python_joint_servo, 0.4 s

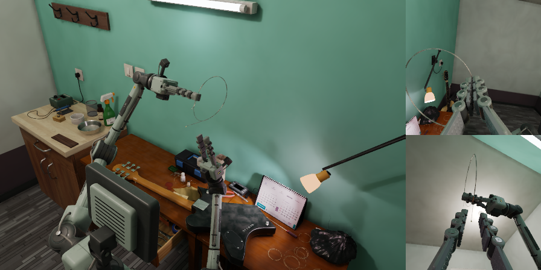R joints 51 -7 -25 80 0 54 -31, 554 31 1224, -17 21 96, 17 97 -18, 24. L joints 111 30 -44 63 -41 72 -4, 515 44 1410, 0 -100 0, -93 0 37, 0. Torso joints 236. Camera -167 -493 1788, 69 51 -52, 60 -80 3
right.servo_j([0.893, -0.115, -0.430, 1.405, 0.005, 0.950, -0.537])
right.gripper.move(0.024)
left.servo_j([1.944, 0.528, -0.762, 1.107, -0.714, 1.256, -0.071])
left.gripper.move(0.000)
torso.move(0.236)

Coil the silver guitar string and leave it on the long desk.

right.servo_j([0.817, -0.235, -0.403, 1.632, -0.019, 0.592, -0.680])
